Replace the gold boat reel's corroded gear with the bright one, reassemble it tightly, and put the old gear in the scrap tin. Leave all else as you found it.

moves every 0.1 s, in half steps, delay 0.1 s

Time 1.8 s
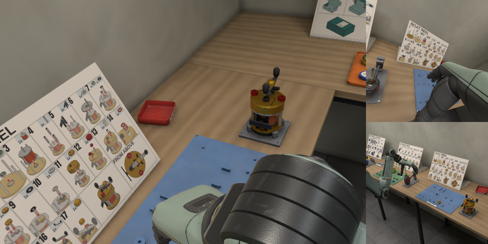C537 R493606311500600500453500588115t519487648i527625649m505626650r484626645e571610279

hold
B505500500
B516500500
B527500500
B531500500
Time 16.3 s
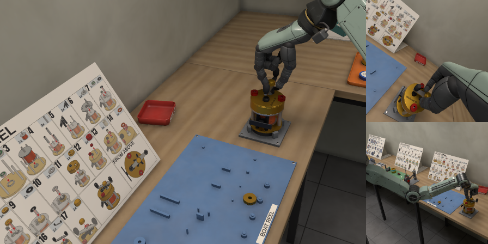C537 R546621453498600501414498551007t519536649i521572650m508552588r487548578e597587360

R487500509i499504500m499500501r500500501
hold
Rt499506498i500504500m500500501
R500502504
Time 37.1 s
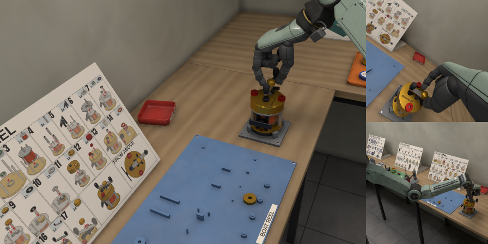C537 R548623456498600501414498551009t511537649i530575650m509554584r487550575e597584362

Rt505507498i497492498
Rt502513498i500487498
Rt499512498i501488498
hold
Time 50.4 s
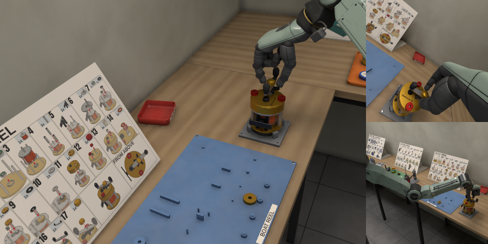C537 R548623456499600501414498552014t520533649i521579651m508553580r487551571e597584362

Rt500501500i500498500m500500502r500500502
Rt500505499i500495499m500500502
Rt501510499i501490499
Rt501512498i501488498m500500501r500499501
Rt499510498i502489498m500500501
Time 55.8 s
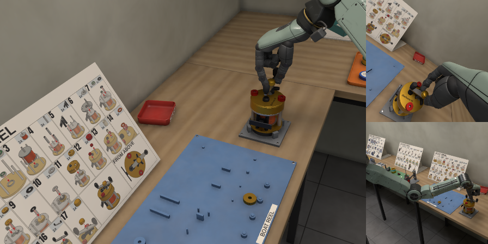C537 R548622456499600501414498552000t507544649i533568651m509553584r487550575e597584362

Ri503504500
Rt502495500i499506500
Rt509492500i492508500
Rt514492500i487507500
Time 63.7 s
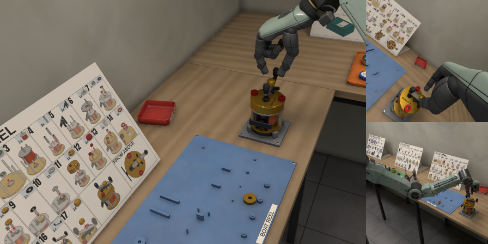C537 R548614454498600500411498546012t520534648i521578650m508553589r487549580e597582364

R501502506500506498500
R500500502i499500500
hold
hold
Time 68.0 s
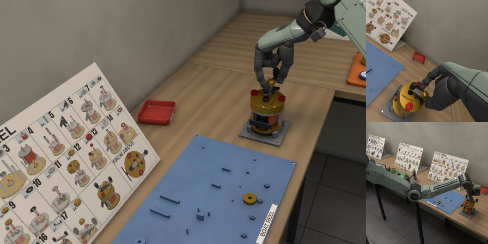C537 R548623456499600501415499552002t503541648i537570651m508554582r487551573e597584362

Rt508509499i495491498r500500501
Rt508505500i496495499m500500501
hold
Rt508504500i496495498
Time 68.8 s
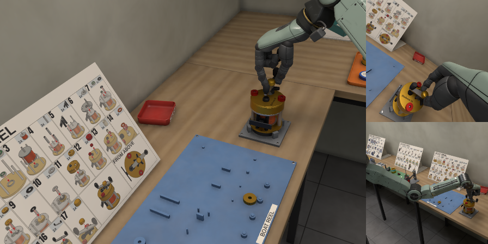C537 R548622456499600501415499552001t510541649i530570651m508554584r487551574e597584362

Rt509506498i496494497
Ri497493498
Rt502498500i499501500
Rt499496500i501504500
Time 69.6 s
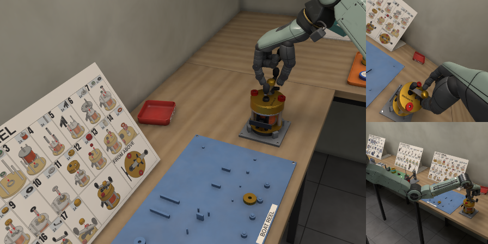C537 R548623456499600501415499552011t511535649i529576651m508554584r487551575e597584362

Rt492507500i507494500
Rt497507499i502494499
Rt503508499i497492498
Rt508509499i495490498
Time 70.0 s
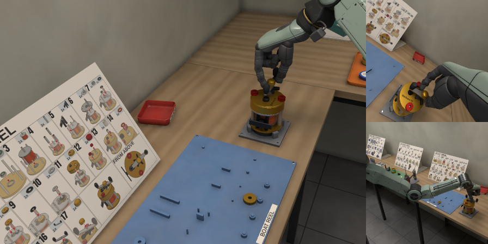C537 R548623456499600501415499552001t503542649i537570651m508554584r487551575e597584362

Rt509505500i496493499
Ri496495499
hold
hold
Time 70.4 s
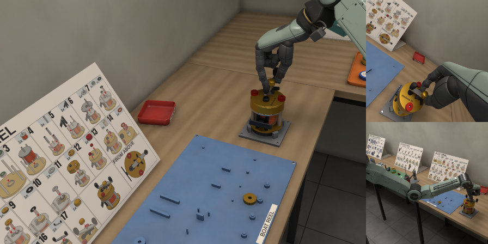C537 R548622456499600501415499552000t507544648i533567651m508554584r487551575e597584362

hold
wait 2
Rt507505500i497495498
Rt507505499
Rt506507499i498493497
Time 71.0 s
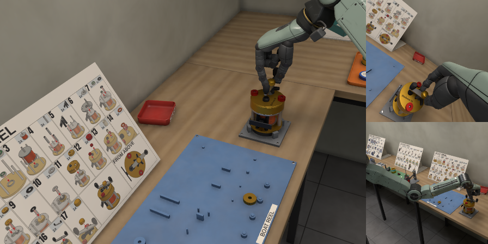C537 R548622456499600501415499552000t507544649i532568651m508554584r487551575e597584362

Rt503504499i500496498
Rt499499500i503501499
Rt497496500i503503500
Rt499495500i500505500
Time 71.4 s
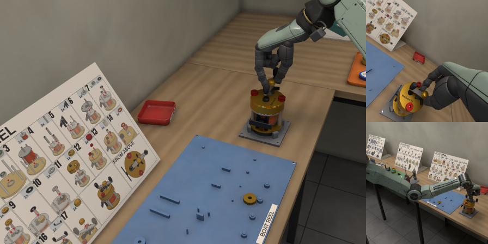C537 R548623456499600501415499552000t507543648i533569650m508554584r487551575e597584362

Rt505493500i495506500
Rt511493500i490506500
Rt513495500i489505500
Rt499501500i501500500
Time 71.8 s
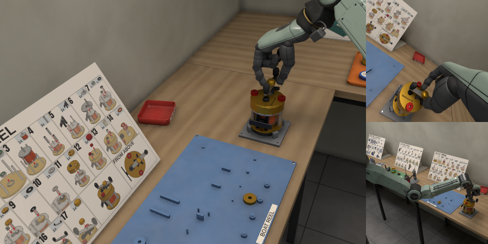C537 R548623456499600501415499552008t509537648i531575650m508554584r487551575e597584362

Rt502500500i497501500m500499504r500499503
Rt503499500i496501500m500499505r500498504
Rt506503500i494499499r500498504
Rt503506500i498495500
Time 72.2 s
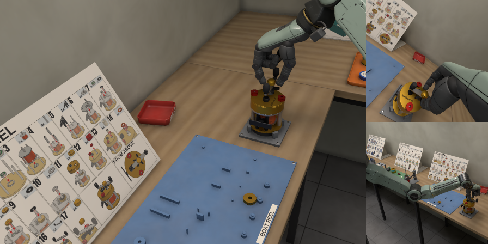C537 R548623456499600501415499552012t517534649i523578651m508553588r487549578e597584362

Rt501505500i500494500
Rt500501500i500495500
Rt500503499i500497499
Rt501507498i501494498m500500497r500500497
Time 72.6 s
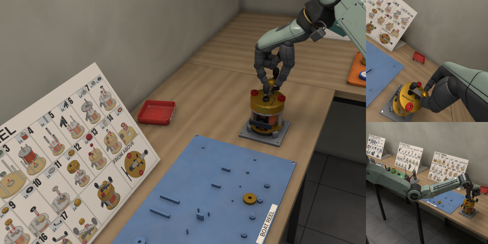C537 R548622456499600501415499552007t519537649i521574651m508553589r487548580e597584362

Rt501509498i501492498m500499496r500500496
Ri501492498
Rm500500496r500500496
Rm500500496
Rm500500496r500500497
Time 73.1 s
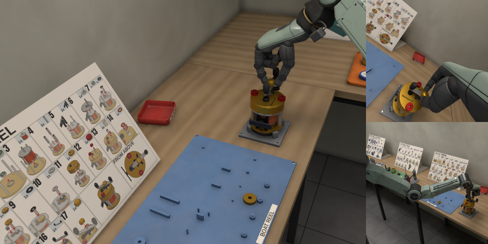C537 R548622456499600501415499552005t519538649i521574651m508552585r487548575e597584362

Rm500500496r500501497
hold
Rm500500496r500501497
hold
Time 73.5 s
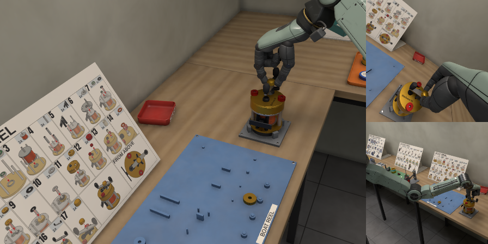C537 R548622456499600501415499552006t519538649i521574651m509553580r487549572e597584362

Rm500501497r500501497
hold
hold
Rr499501499
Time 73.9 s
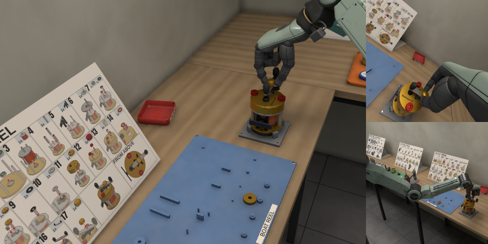C537 R548622456499600501415499552006t519538649i521574651m509554576r487550568e597584362

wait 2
Rt501506498i501494498m500500501r500499501
Rt500497500i500503500m500500502r501499502
Rt500495500i500505500m500500503r501499503
Rm500500503r500500503
Rm500500503r500500503
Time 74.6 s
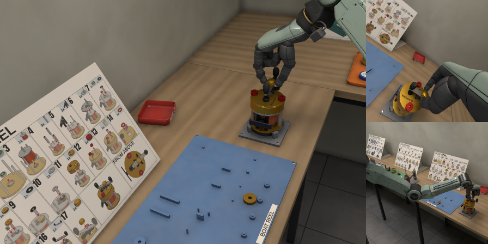C537 R548623456499600501415499552011t519535649i521577650m509554579r487550570e597584362

Rm500500503
Rr500499502
Rt500503500i500496500m500500502
Rt501508499i501491499
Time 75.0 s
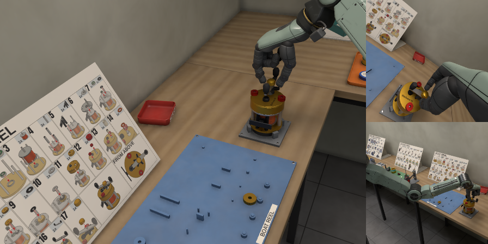C537 R548623456499600501415499552013t519534649i521579651m509554582r487550573e597584362

Rt501512498i501488498r500500501
Rt499511498i502489498m500500501
Rt498510498r500500501
Rt497510498i503490497
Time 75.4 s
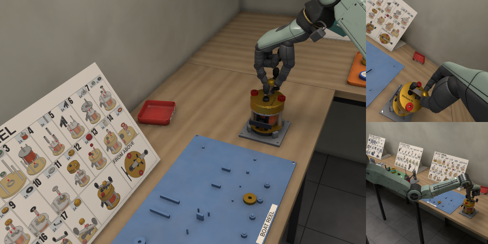C537 R548622456499600501415499552006t519539649i522574651m509553583r486549574e597584362

Rt497510498i504490497
Rt496511498i504489497m500500501
Rt496512498i504489497r500500501
Rt497513498i504488497
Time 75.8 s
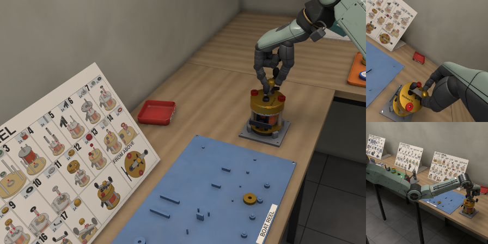C537 R548622456499600501415499552004t513540649i526573651m509553584r486549574e597584362

Rt499513498i503488497
Rt501513498i502488497
Rt497503500i503497500
Rt496501500i504500500
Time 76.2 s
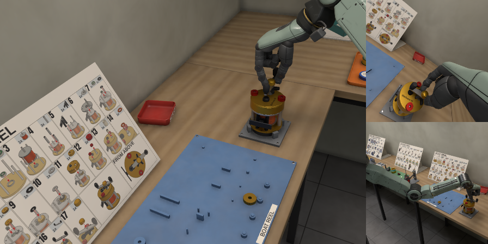C537 R548622456499600501415499552000t507544649i533568650m509553584r486549575e597584362

Rt496499500i504502500
Rt499497500i501504500
Rt505493500i495507500
Rt512491500i489508500
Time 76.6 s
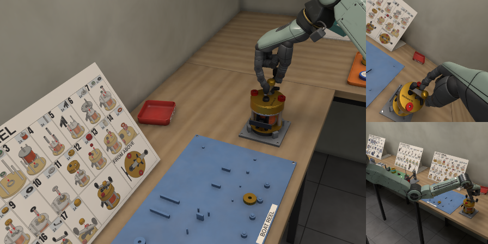C537 R548623456499600501415499552001t503542649i536571651m509553584r486549575e597584362

Rt514493500i487507500
Rt510498500i490502500
Rt505505499i495495499
Rt502510498i499489498
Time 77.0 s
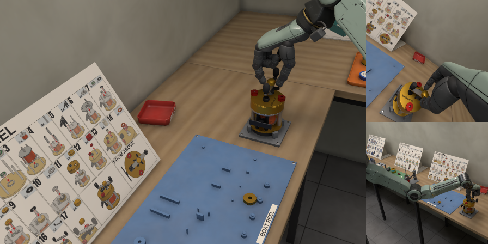C537 R548622456499600501415499552012t517535649i523578651m509553584r486549575e597584362

Rt502511498i501488498
Rt499510498
Rt498510498i502490498
Rt497510497i504490497
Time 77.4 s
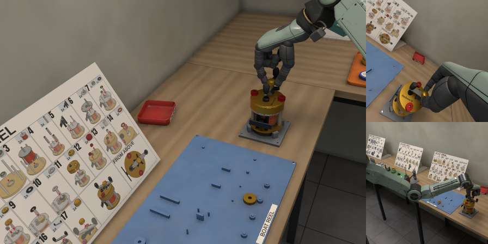C537 R548622456499600501415499552006t518539649i521574651m509553584r486549575e597584362

Rt497511497i505489497
Rt497512498i506489497
Rt497513498i504489497
Rt498513498i503488497
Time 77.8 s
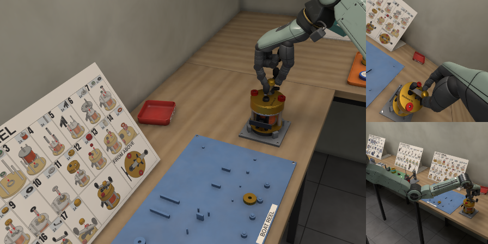C537 R548622456499600501415499552003t512540649i528572651m509553584r486549575e597584362

Rt499513498i501488497
hold
Rt496502500i503499500
Rt495499500i505502500
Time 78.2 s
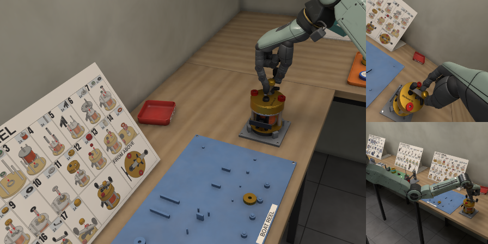C537 R548622456499600501415499552000t506544649i533568651m509553584r486549575e597584362

Rt497498500i504503500
Rt503495500i499506500
Rt510492500i491508500
Rt514492500i487508500
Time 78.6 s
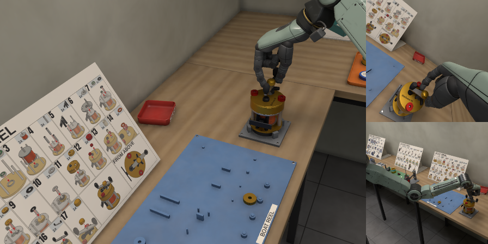C537 R548623456499600501415499552003t505541649i535572651m509553584r486549575e597584362

Rt512495500i488504500
Rt507501499i493498499
Rt504508499i498491499
Rt502512498i501488498
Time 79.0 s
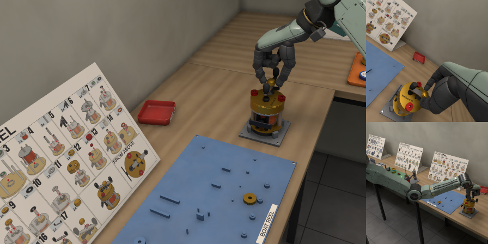C537 R548623456499600501415499552009t519536648i521576650m509553584r486549575e597584362

Rt499510498i501489498
Ri502490498
Rt497510498i503490498
Rt497511498i505490497
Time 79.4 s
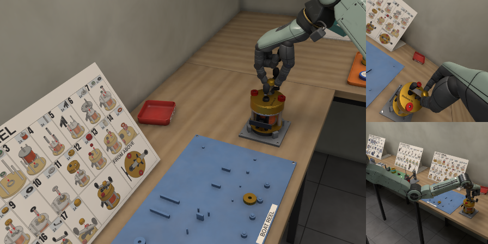C537 R548622456499600501415499552006t518539649i522574651m509553584r486549575e597584362

Rt497512498i505489497
Rt498512498i505489497
Rt499513498i503488497
Rt500513498i502488497
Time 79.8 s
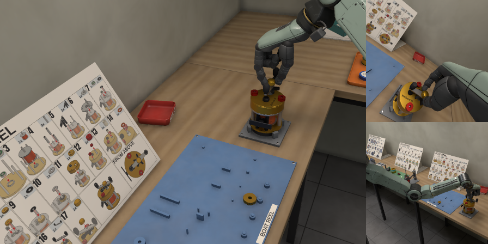C537 R548622456499600501415499552002t510541649i530571651m509553584r486549575e597584362

hold
Rt497503500i502499500
Rt496499500i504502500
Rt496498500i504503500
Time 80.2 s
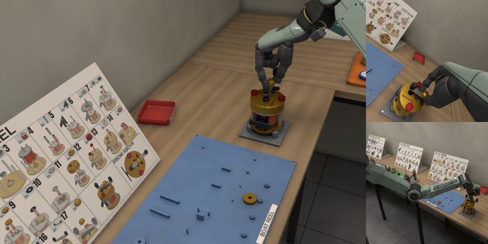C537 R548622456499600501415499552000t505544649i534568651m509553584r486549575e597584362

Rt500496500i501505500
Rt507493500i494507500
Rt513492500i488508500
Rt514493500i487506500
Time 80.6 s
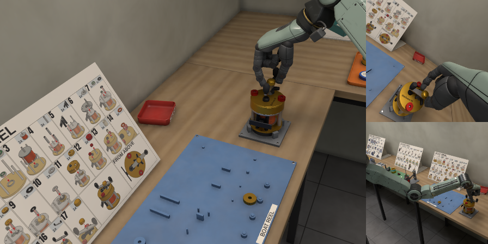C537 R548623456499600501415499552006t507539649i532575650m509553584r486549575e597584362

Rt509499500i491500500
Rt505506499i497493499
Rt502511498i500488498
Rt499511498i501489498
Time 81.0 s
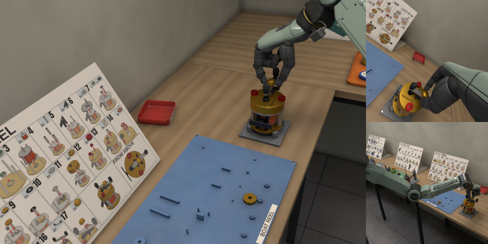C537 R548623456499600501415499552007t519538648i521575650m509553584r486549575e597584362

hold
Ri502490498
Rt499509498
Ri503490497
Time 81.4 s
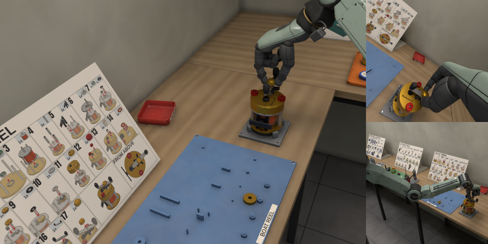C537 R548622456499600501415499552006t517539649i522574651m509553584r486549575e597584362

Rt499510498i503490497
Ri503490497
Rt499511497
Ri502490497
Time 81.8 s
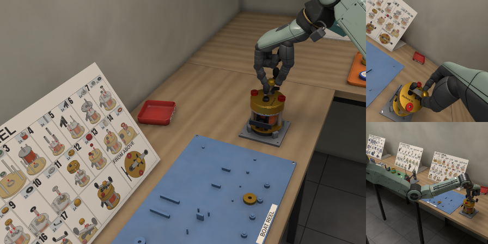C537 R548622456499600501415499552005t514539649i525573651m509553584r486549575e597584362

Rt499501500i501500500
Rt500498500i502502500
Rt499496500i502504500
Rt500497500i501504500
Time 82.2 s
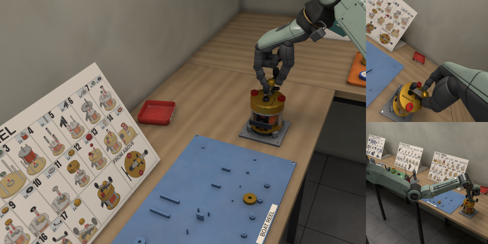C537 R548622456499600501415499552007t512538649i527574651m509553584r486549575e597584362

Rt502497500i498503500
Rt505498500i495502500
Rt506498500i494501500
Rt505500500i496500500
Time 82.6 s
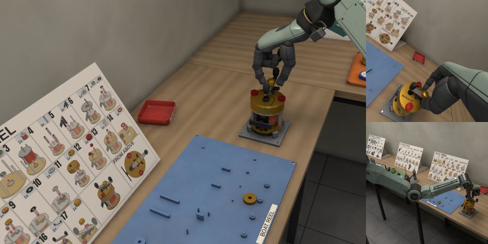C537 R548623456499600501415499552012t515535649i524578651m509553584r486549575e597584362

Rt503505499i498495499
Rt502510498i500490498
Rt502512498i501488498
Rt499510498i501490498
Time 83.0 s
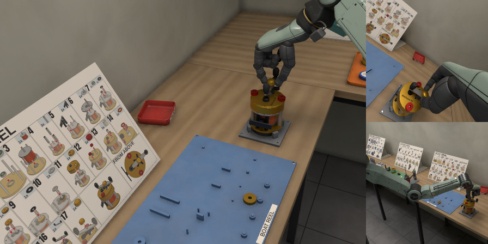C537 R548622456499600501415499552006t519538648i521574650m509553584r486549575e597584362

hold
hold
hold
Rt500509498
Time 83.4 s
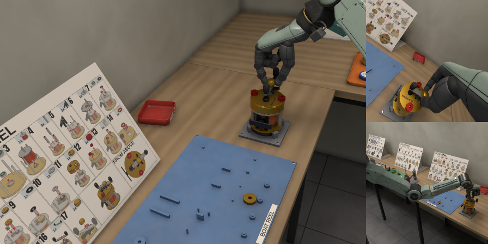C537 R548622456499600501415499552006t518539648i521574651m509553584r486549575e597584362

Ri502490497
hold
Rt500509498
hold
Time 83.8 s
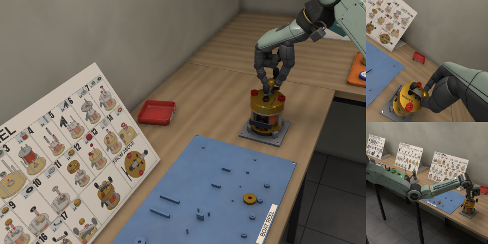C537 R548622456499600501415499552006t517538649i522573650m509553584r486549575e597584362

Rt502508498i501494498
Rt501501499i501500499
Rt500496500i501505500
hold
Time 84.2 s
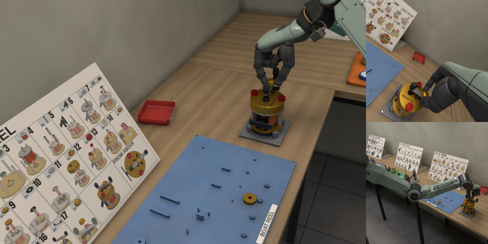C537 R548622456499600501415499552007t517538648i523575650m509553584r486549575e597584362

Rt500497500i500503500
Rt501498500i499501500
Rt502499500i498501500
Rt499500500i501500500
Rt501500500i499500500m500500502r500500501
Ri498500500m499499505r500499504
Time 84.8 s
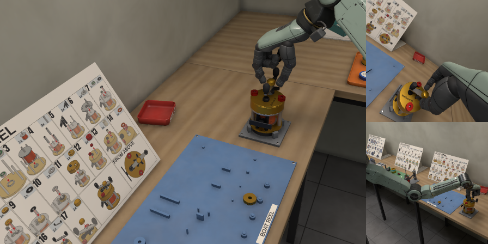C537 R548623456499600501415499552013t518534649i522579650m509553584r486549575e597584362

Rm499499505r500499505
Rt501502500i499497500
Rt501505500i501494500
R500500500502498502500i501494500
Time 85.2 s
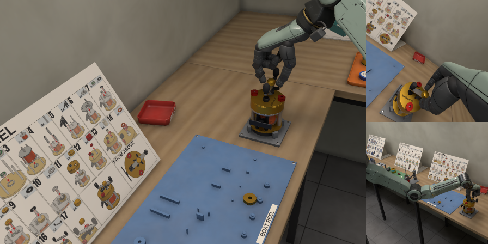C537 R548622456499600501415499552012t519534649i520578650m508552589r486548580e597584362

Rt500504500i501494500
R500500498500496500500t500502499i500496499r500500499
R500500498500482500500t501506498i501493497m500500497r500500497
R500498500500470500500t501507498i501492497m500500496r500500496
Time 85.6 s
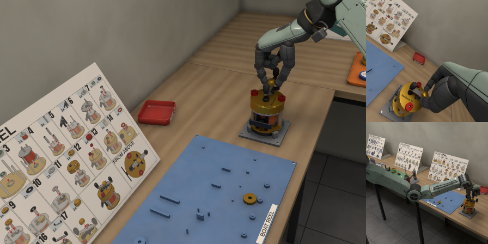C537 R548622456498600501414498550007t519537649i521574651m508552590r486548580e598584362

R500498500500464500500t501508498i501491497r500500496
R500498500500468500500i501492498m500500496r500500496
R500498500500484500500m500500496r500500497
Rm500500496r500501497
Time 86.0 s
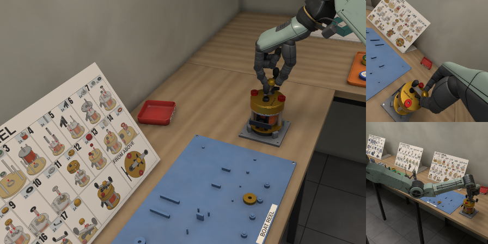C537 R548622456498600501404498528006t519537648i521573650m508553585r486548575e598576368

Rm500500496r500501497
hold
R502494500m500500496r500501497
R502478500
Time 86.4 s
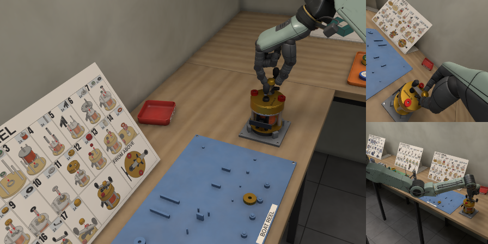C537 R548622456498600501404498526006t519537648i521573650m508553580r486549571e598575368

R500464498m500501497r500501497
R499460488500504500500
R499468476498510500500
R496482463498518500500
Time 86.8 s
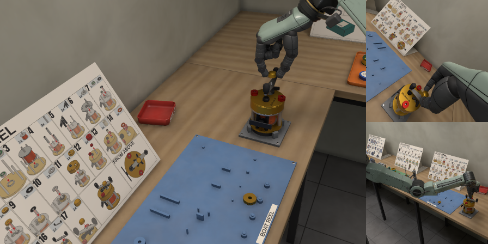C537 R548615455498600501404497528007t519537648i521573650m508554577r486551568e598576368

R495496453498524500500
R496502445500526500500
R497504437500528500500
R497510431498532500500
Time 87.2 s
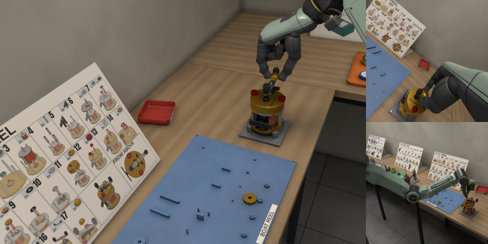C537 R548613445498600502410497544007t519537648i521573650m508554576r486551567e598589358

R495522431498534500500
R495538433498534500500
R495556437498534500500
R494572443498532498500
